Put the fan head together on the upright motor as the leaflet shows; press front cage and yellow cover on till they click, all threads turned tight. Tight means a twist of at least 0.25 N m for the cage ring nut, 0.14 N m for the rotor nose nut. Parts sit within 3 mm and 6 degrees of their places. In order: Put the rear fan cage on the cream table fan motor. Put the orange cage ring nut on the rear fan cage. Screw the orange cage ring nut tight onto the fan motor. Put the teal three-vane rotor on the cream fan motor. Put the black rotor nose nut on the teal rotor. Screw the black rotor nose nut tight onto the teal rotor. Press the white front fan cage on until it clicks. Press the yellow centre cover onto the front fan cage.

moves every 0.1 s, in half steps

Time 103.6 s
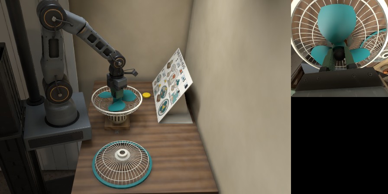C534 R473682517500600500564500423028e416575490

R499500499500536500500
R499500499500534500500
R499500499500540500500
R499500499500566500500
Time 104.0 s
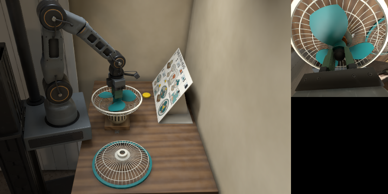C534 R473682517500600500540500408028e416575490

R499500499500592500500
R499500499500604500500
R499500499501606499500
R499500499501606499500
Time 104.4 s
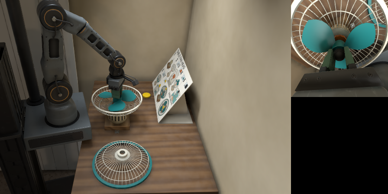C534 R473682517500600500476500403028e416575490

R500500500500608500500
R501500499500486500500
hold
hold
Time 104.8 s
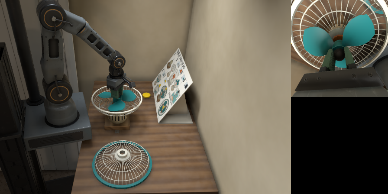C534 R473682517501600500453500411028e416575490

hold
hold
R500500500500518500500
R500498500501538501500
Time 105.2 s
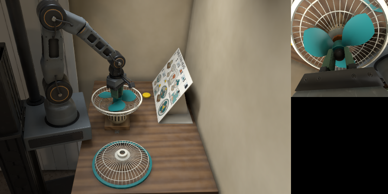C534 R473682517501600500446500416028e416575490

R500498500501546501500
R501498499500546500500
R501498499500544500500
R501498499500542500500
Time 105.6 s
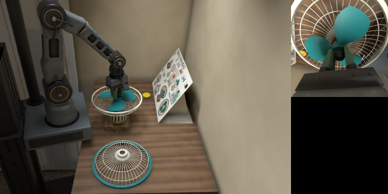C534 R473682517500600500421500438028e416575490

R500498500500526500500
R499500501500510500500
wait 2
R500500500500502500512
hold
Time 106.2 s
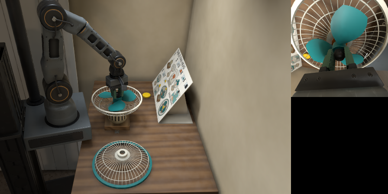C534 R473682517500600500417500444028e416575490

hold
hold
hold
hold
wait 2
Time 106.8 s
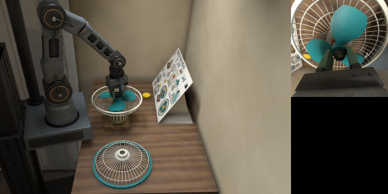C534 R473682517500600500417500445040e416575490

R500476500500496500500
R502454493500494500519
R506446456500502500500
R515454416500512500500
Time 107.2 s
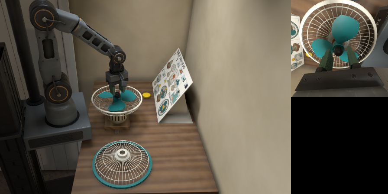C534 R474673511500600500416500445040e409575487

R519484390500520500500
R522514379499522501500
R523530375499522501500
R522534373497522500500
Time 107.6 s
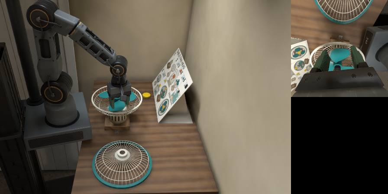C534 R479675485500600501409500459059e409575488

R521534372497518500500
R522536373497514500500
R522544376497512500500
R519552385497508500500
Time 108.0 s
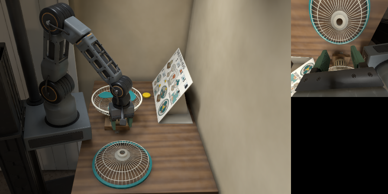C534 R483684458500600501405500469059e423576483

R516568417
R509580454499502499500
R504568480
R500544494
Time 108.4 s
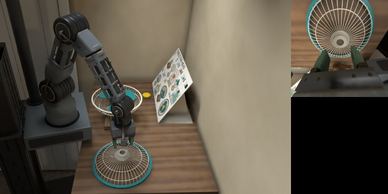C534 R485698448500600501404500470059e438581473

R500520500499498501500
hold
hold
hold
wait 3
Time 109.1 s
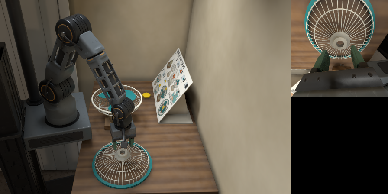C534 R485700448500600500405500470059e440582472

R500512492
R499526484
R499538487
R499542493
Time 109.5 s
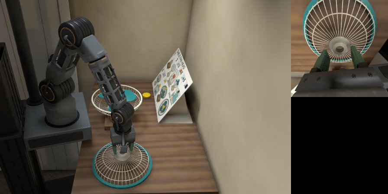C534 R484705446500600500405500470059e444584469

R500534497
R501520499
R500508500
hold
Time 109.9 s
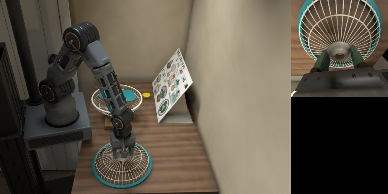C534 R485710446500600500405500470059e447587467

hold
R500500500500500500465
hold
hold
hold
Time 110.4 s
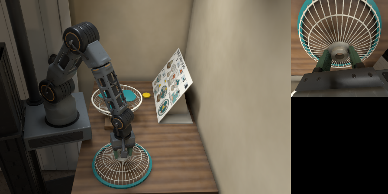C534 R484710446500600500405500470046e447587467

hold
hold
hold
hold
R500478500
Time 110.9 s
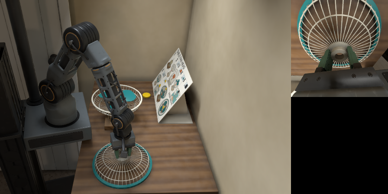C534 R484710446500600500405500470042e447587467

R500450500500502500500
R500414500499504499500
R499388501500504500500
R499376501500504500500
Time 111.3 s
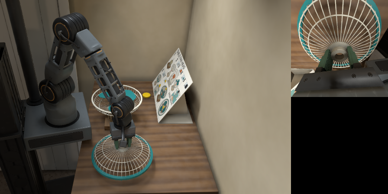C534 R484693446500600500404500472042e435580474

R500374500500506500500
R500374506
R496380517
R491398549500498500500
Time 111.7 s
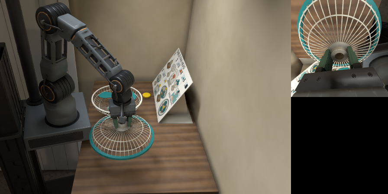C534 R484666448500600500403500474042e418575483

R487422583500496500500
R483456605
R481484618501502501500
R481496624
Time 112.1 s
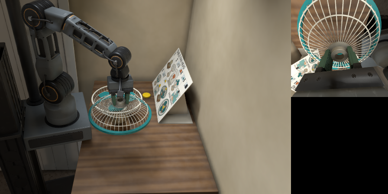C534 R481655466500600499404500473042e404575489

R479498625
R478498624503496500500
R480500622
R481504624503496500500
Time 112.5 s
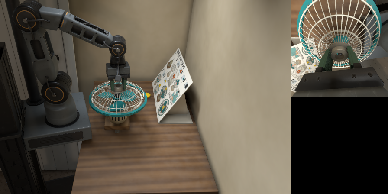C534 R476655496499600500404499472042e397576486

R482510620503494500500
R486534591
R491556558503496500500
R496554528501498499500
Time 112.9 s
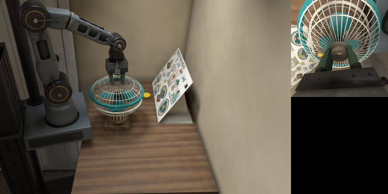C534 R473662516499600500405500469042e403575484

R498538510500502500500
R501518501
hold
R500500500
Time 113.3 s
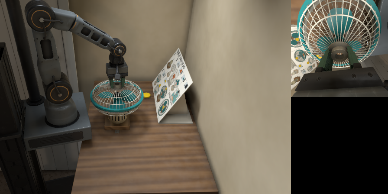C534 R473667517499600500405500470042e406575486

hold
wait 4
R500500500
R500502500
R501506501
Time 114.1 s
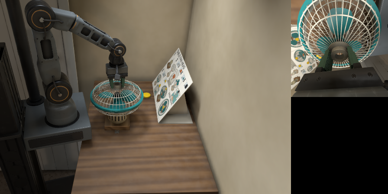C534 R473668517500600500405500470042e406575486

R501508501
R500508500
R500508500
R500508500
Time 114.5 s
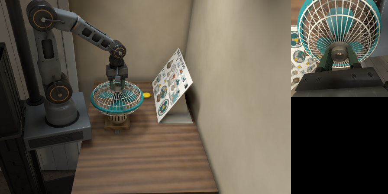C534 R473669517499600500405499470042e408575486

R500508500
R499508499
R500508500
R500512500
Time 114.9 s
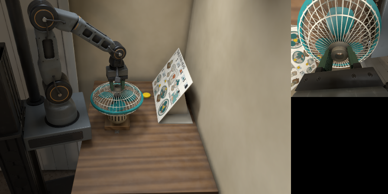C534 R473671517499600500405500470042e409575487

R500516500
R500520500
R500524500
R503498500
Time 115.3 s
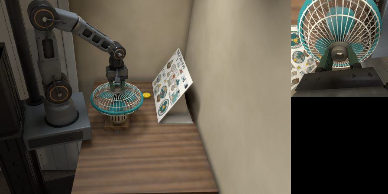C534 R473671517500600500405500470042e409574487

hold
hold
hold
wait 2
R500496500
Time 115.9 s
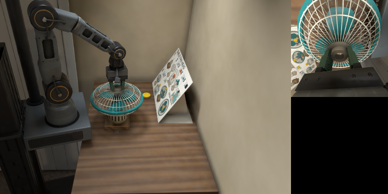C534 R473671517500600500405500469042e409575487

hold
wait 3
R501498499500500500516
hold
hold
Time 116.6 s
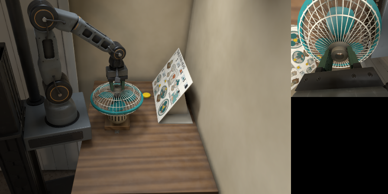C534 R473671517500600500405500469042e409575487

hold
R500500500
hold
hold
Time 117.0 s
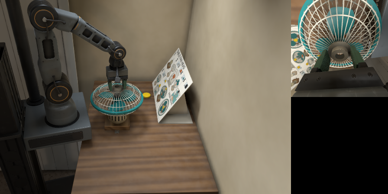C534 R473671517500600500405500469058e409575487

hold
R499478499500502500500
R503456506500502500508
R520448536500492500500
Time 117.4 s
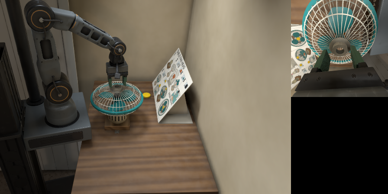C534 R474665519500600501405500469058e406575486

R541456568500478500500
R554486591499454501500
R558518601500434500500
R561534604500426500500
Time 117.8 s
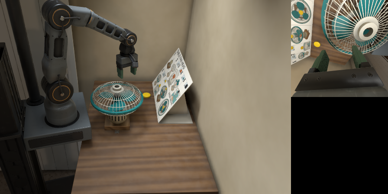C534 R486664539500600500423499436066e420575494

R561538604500426500500
R561538604503428500500
R561538604503428500500
R561540604501430499500
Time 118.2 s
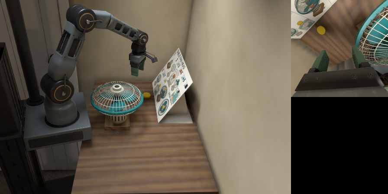C534 R499672562499600500468499405066e438583511

R558546601501434499500
R553564590501446499500
R544586574501460499500
R529606546501478499500
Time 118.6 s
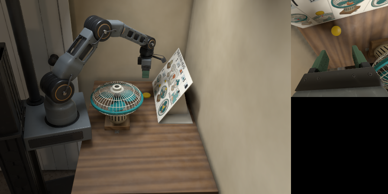C534 R509688580500600499504499400066e452599527

R516618523
R505612509
R503598503
R501570499
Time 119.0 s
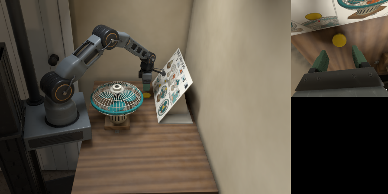C534 R510708582500600500505500400066e458611534

R500542497
R499518499
hold
hold
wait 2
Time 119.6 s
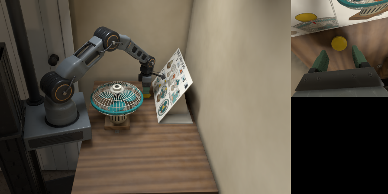C534 R510714582500600500505500400066e460614535

hold
hold
R506514500
R508528500
R506538500
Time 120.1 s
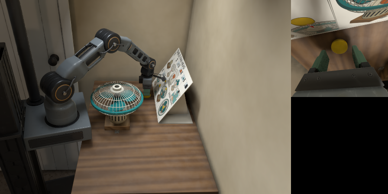C534 R511718582500600500505500400066e461616535

R503540500
R503532500
R503520500
R500508500
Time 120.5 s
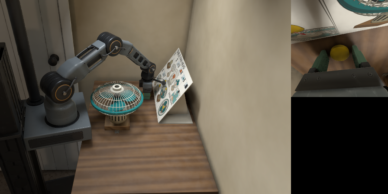C534 R512724582500600500505500400066e463621537

hold
hold
R500500500500500500470
hold
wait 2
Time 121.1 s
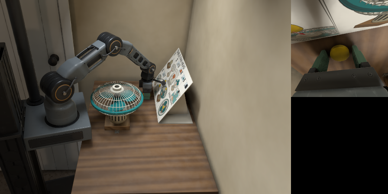C534 R512724582500600500505500400062e463621537

hold
hold
hold
hold
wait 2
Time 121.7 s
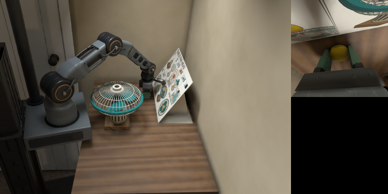C534 R512724582500600500505500400048e463621537

R500478500
R500452500
R499420499
R499398499
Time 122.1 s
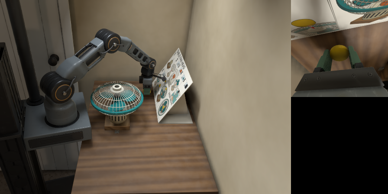C534 R512714582500600500505500400048e460615535

R500384497
R499382493
R494388479
R486396461500504500500
